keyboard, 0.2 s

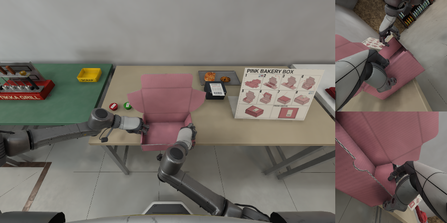R 118 656 338, 50 83 25, 9 -33 94, 64, tips 12 11 133, 27 87 135, 3 95 135, -11 44 70. L -133 676 387, 30 94 18, -95 31 -2, 4, tips 17 -42 132, 25 -62 134, 6 -63 134, -11 -46 61. Base. Head 0 52. Camera 732, 0 79 62, 100 0 0

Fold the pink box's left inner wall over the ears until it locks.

R> x15 L> f5 j1 x4 thumb -2 6 4 index 1 -2 2 middle 0 -2 1
